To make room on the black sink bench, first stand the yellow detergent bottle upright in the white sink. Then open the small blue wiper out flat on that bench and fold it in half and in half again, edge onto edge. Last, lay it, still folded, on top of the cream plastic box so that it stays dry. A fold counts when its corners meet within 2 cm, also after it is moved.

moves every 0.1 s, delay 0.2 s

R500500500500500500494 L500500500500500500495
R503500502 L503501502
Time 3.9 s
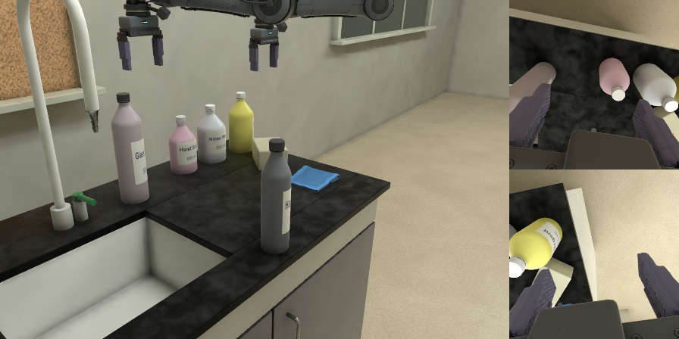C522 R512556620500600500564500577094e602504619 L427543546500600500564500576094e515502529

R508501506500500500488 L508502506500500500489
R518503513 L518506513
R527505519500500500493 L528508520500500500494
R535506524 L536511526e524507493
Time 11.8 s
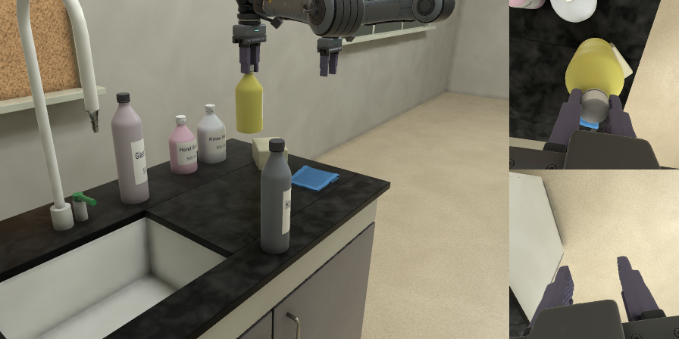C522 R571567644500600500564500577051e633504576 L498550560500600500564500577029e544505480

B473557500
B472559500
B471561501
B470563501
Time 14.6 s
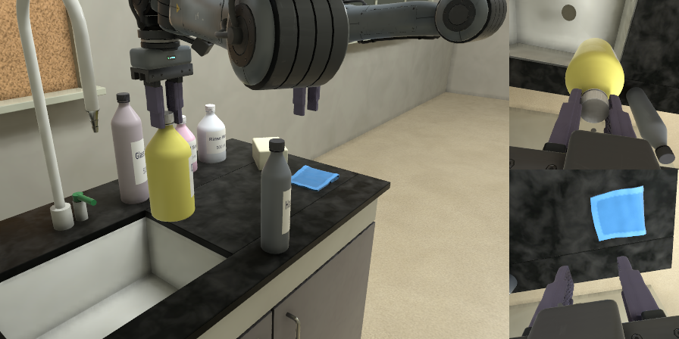C522 R536567515500600500564500577051e600504451 L464550431500600500564500577029e510505355

L505521505
L505532504
L504541502
L501547501
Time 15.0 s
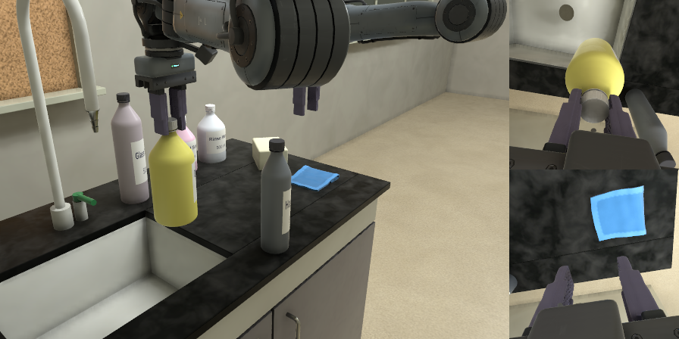C522 R536567515500600500564500577051e600504451 L466557433500600500564500577029e512505355

L499549500
L499549500
L500549500
L500549500
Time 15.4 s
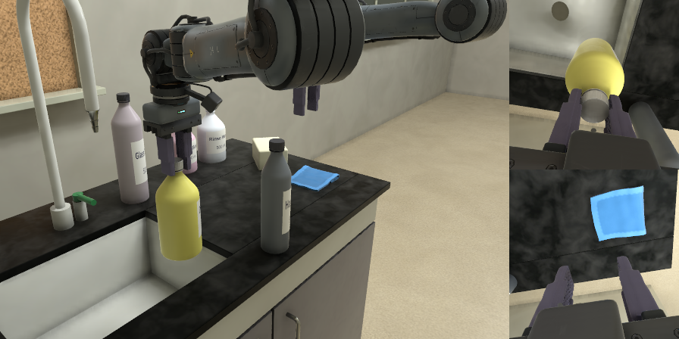C522 R536567515500600500564500577051e600504451 L467579433500600500564500577029e516506361

L499548500
L499547500
L499543500
L500538499
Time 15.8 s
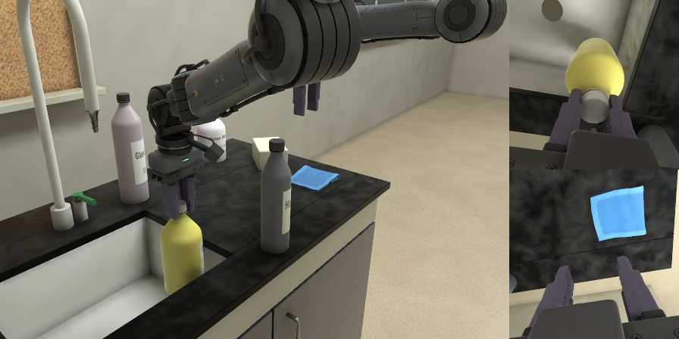C522 R536567515500600500564500577051e600504451 L467601433500600500564500577029e514507369

L499530500
L500523500
L499515500
L499509500
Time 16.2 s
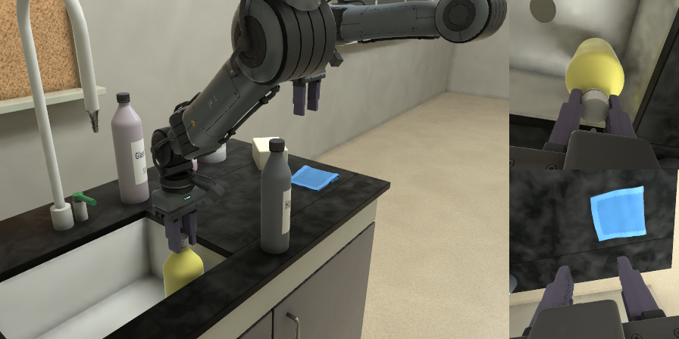C522 R536567515500600500564500577051e600504451 L467618433500600500564500577029e509507377

L500503500
hold
L500498500
hold
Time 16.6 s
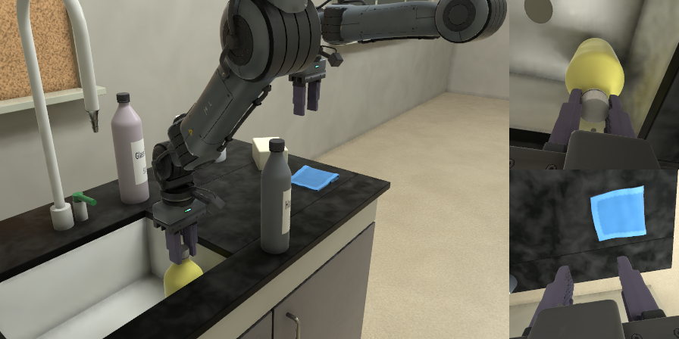C522 R536567515500600500564500577051e600504451 L467622433500600500564500577029e508507379

hold
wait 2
L499499501
hold
hold
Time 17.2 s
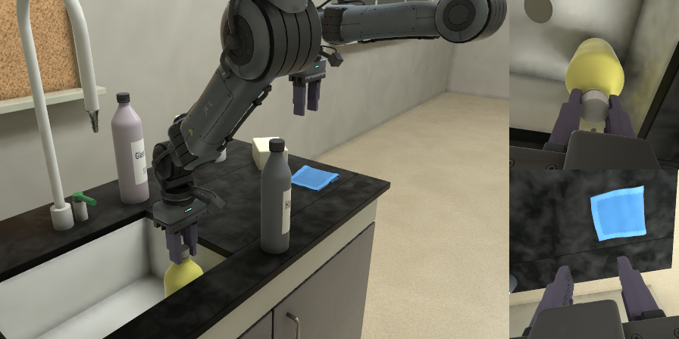C522 R536567515500600500564500577051e600504451 L467622433500600500564500577029e508507379

hold
L500499500
L500501500
L500503500
L499503500
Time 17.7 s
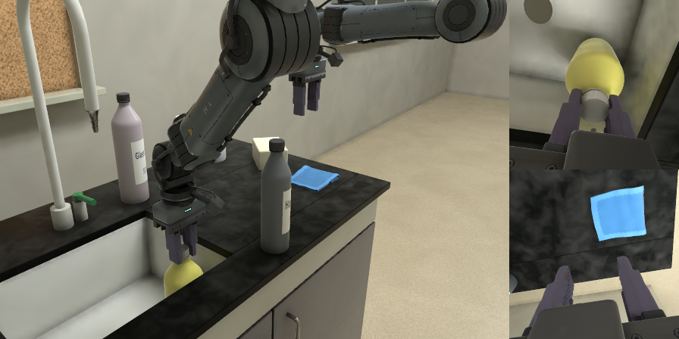C522 R536567515500600500564500577051e600504451 L467622433500600500564500577029e507507379

L499503500
L500504500
L500498500
hold
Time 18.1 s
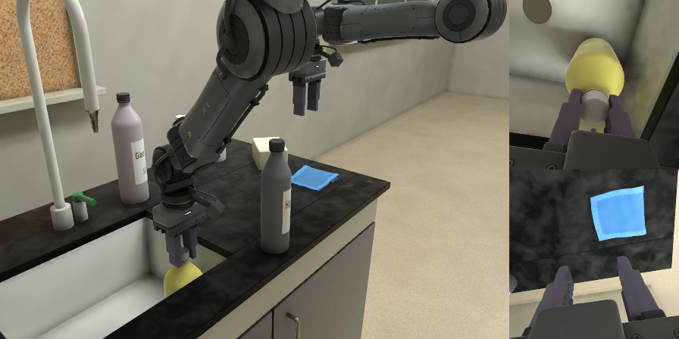C522 R536567515500600500564500577051e600504451 L466623434500600500564500577029e506507381

hold
hold
hold
hold
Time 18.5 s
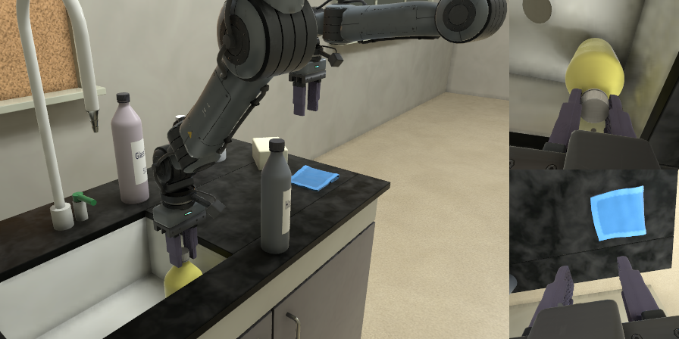C522 R536567515500600500564500577051e600504451 L466623433500600500564500577029e507507380

L500500501500500500526
hold
hold
hold
hold
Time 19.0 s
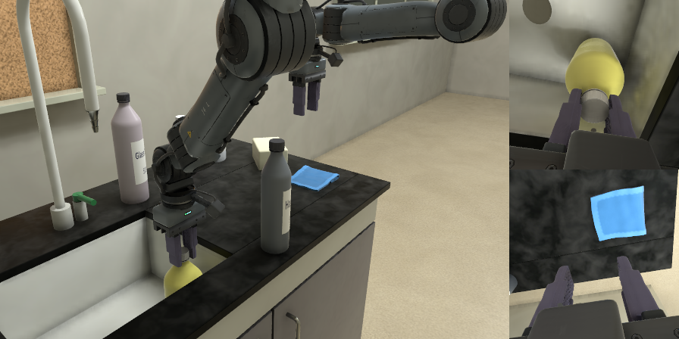C522 R536567515500600500564500577051e600504451 L466623434500600500564500577033e506507381

hold
R500500500500500500490
R500505500 L500495499
R501512501501500499481 L500489499
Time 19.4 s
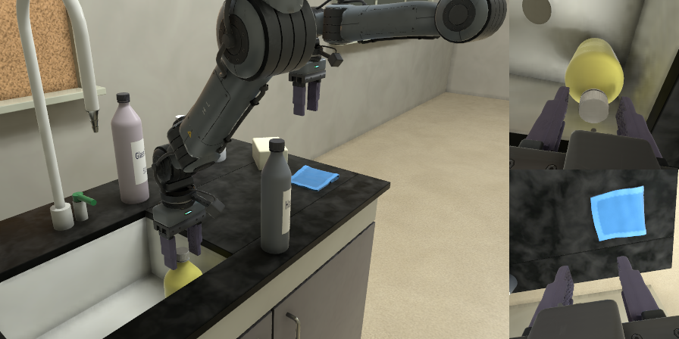C522 R536567515500600500564500577051e600504451 L466623434500600500564500577055e506507381

R503524502502499498500 L501479499
R504536503503499498473 L501468500
R504544502504499497500 L501459498
R504549502504499497500 L502454497
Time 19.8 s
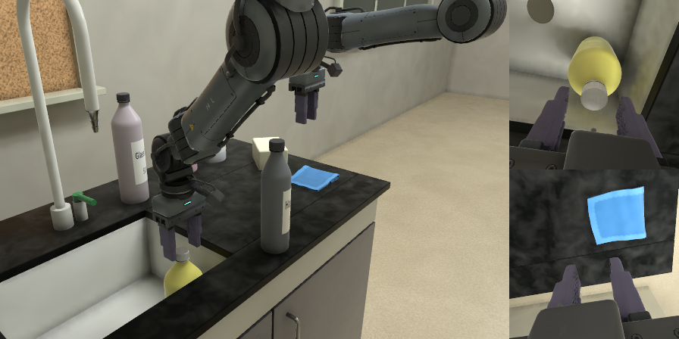C522 R537577516503600503563496577023e603504456 L467614434500600500564500577055e511507374

R504548503504499497500 L504452496
R504543503504499498500 L504452495
R503531502503499498500 L504455495
R502519501502499499500 L504461495
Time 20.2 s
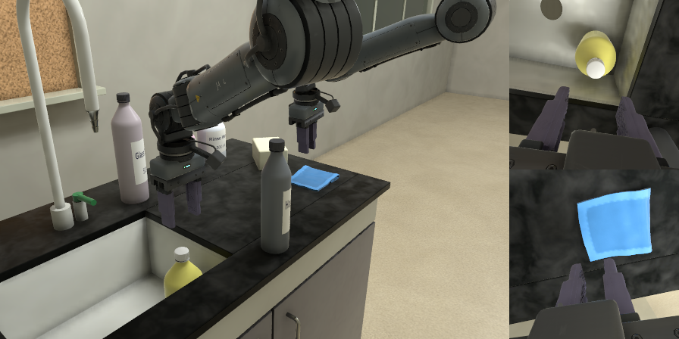C522 R539598517507599509562488578023e604505468 L468593432500600500564500577055e517506363

R501509501 L504471496
L503481497
L501491499
L500497500
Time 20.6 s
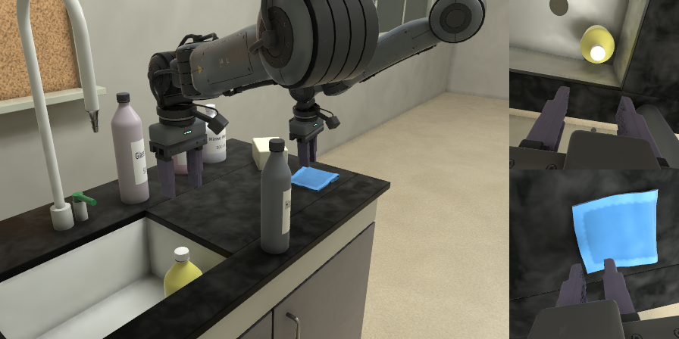C522 R540603518508599511561486578023e603505470 L470580430500600500564500577055e518505357

L500500500
hold
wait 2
R497507500
R494516499
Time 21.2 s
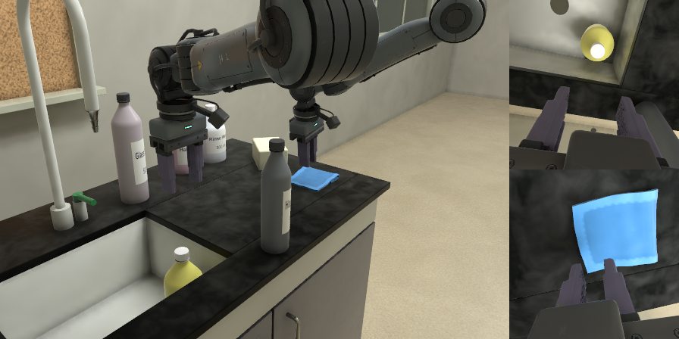C522 R540603518508599511561486578023e603505470 L470579430500600500564500577055e518505357

R491524499500501500500
R490529499500502500500
R492527499
R496522499
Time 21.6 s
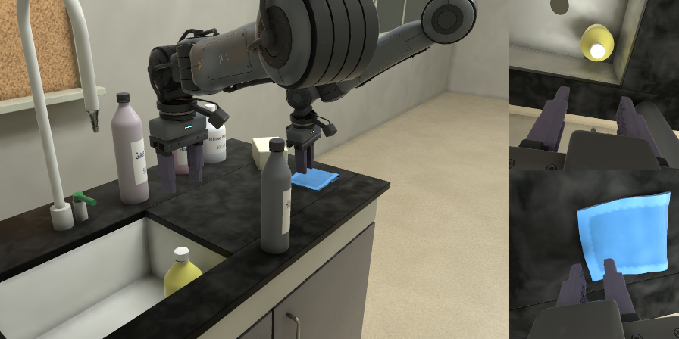C522 R537611517509599511562486577023e595506473 L470579430500600500564500577055e518505357

R500515500
R500509500
hold
R500501500
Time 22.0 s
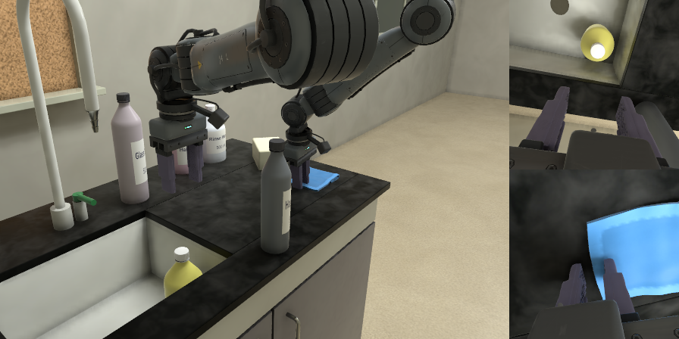C522 R536620517509599511563486577023e589507475 L470579430500600500564500577055e518505357

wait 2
R500501500500500500490
R501501501500500500484
R501501502
R502501502501500500477
R502501503
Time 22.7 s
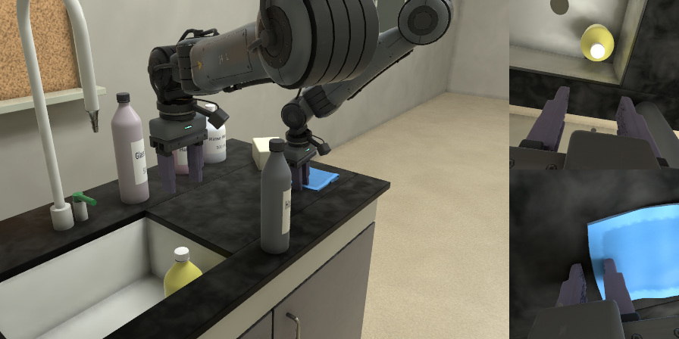C522 R536620517508599510562487577024e589507475 L470579430500600500564500577055e518505357

R502501502
hold
R502504498
R503504498499500499500
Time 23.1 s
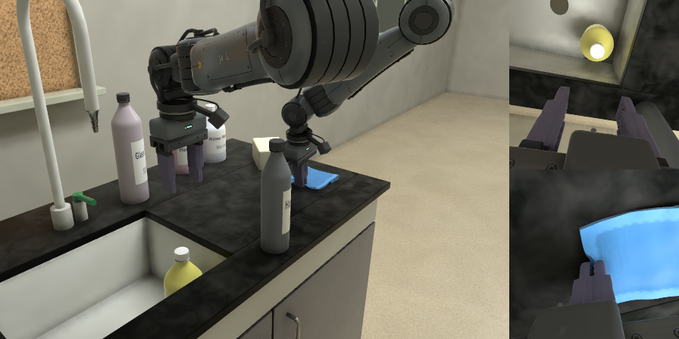C522 R536620519508599511563486577003e590507475 L470579431500600500564500577055e518505357

hold
R503500498498500501500
R504495499497500502500
R504485502495500504500
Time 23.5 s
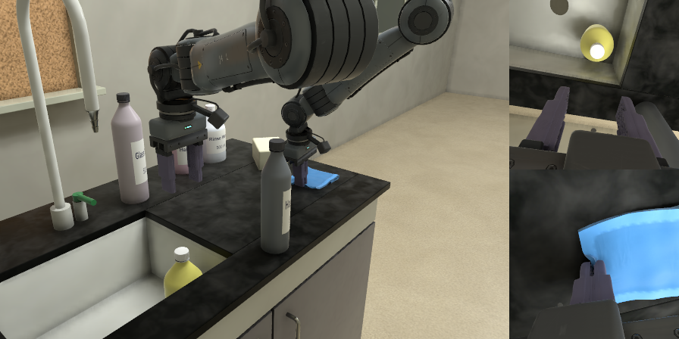C522 R536619519508599511563486577003e590507475 L469579430500600500564500577055e518505357

R504473506494500505500
R510466511494500504500
R514463514495500503500
R518461518497500502500
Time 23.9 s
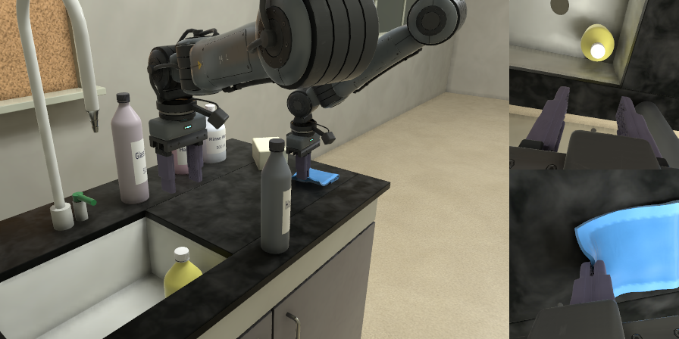C522 R538611520503600503563496577003e596506470 L470579430500600500564500577055e518505357

R521460521499501501500
R522459521
R522460521
R520463520
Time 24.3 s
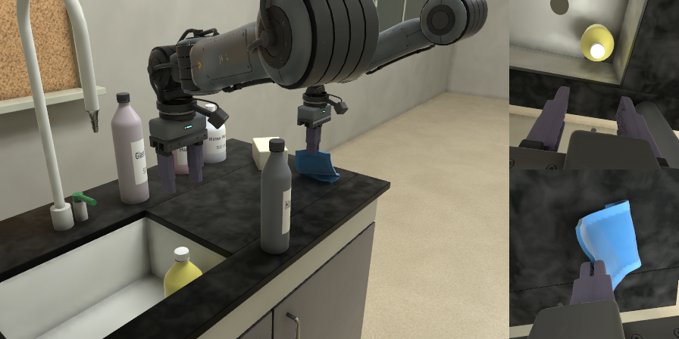C522 R546594528500600500564500577003e599506463 L470579430500600500564500577055e518505357

R518467518
R513477512
R508486507
R503494503
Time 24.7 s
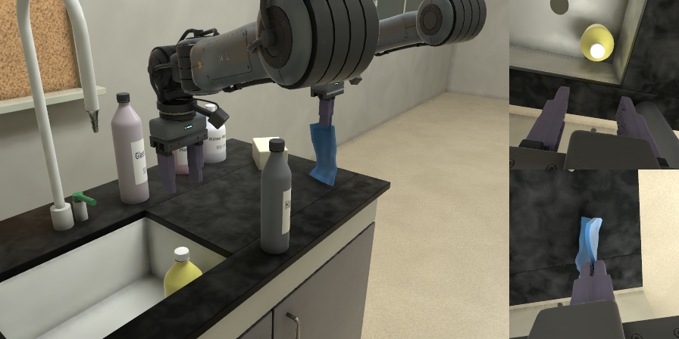C522 R555578536500600500564500577003e592506458 L470579430500600500564500577055e518505357

R501498501500501500500
hold
hold
hold
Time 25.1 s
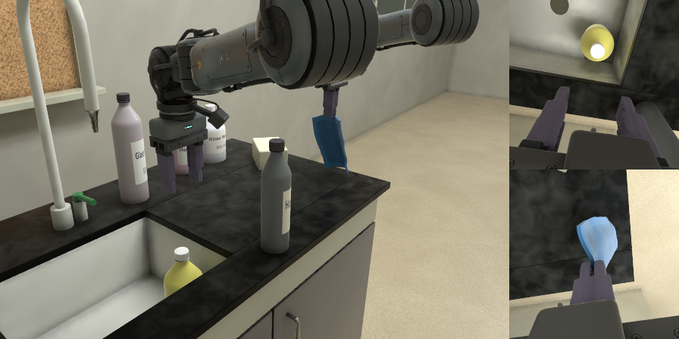C522 R556576538500600500565500576003e591506458 L470579430500600500564500577055e518505357

hold
R500501500
hold
hold
